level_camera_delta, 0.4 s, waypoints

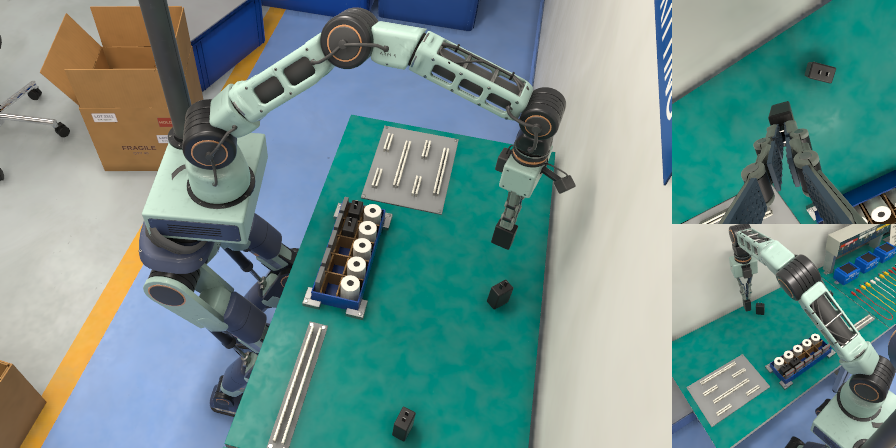R 347 1018 816, 1 100 0, -52 0 -86, 5. Base. Camera 2000, 0 79 62, 100 0 0

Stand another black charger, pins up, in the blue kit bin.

R412499510500448501495
